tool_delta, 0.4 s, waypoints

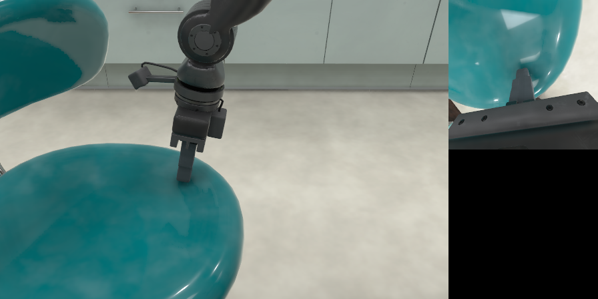R -61 474 577, -18 98 -11, 7 12 99, 0. Camera 1033, 0 60 80, 100 0 0

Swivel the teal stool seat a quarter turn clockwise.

R476462507495503532500
